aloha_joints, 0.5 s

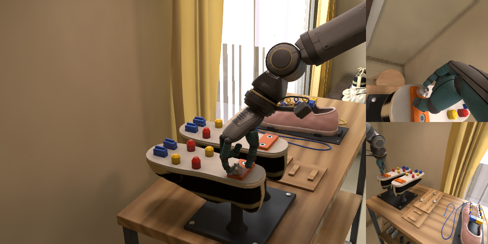R joints -26 15 -6 105 35 33 -56, 478 225 181, 0 -2 -100, 63 78 -2, 16, tips 13 19 104, 13 60 105, 5 36 61. Torso joints 582. Base. Camera 169 875 612, 50 -76 -42, -85 -53 -6
[-0.461, 0.264, -0.110, 1.829, 0.618, 0.571, -0.974, 0.20, 0.013, 0.019, 0.104, 0.013, 0.060, 0.105, 0.005, 0.036, 0.061, 0.582, 0.000, 0.000, 0.000]

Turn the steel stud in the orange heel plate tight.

[-0.258, 0.739, 0.053, 1.109, 0.577, 1.508, -1.957, 0.18, 0.013, 0.021, 0.104, 0.013, 0.057, 0.105, 0.005, 0.036, 0.062, 0.581, 0.000, 0.000, 0.000]
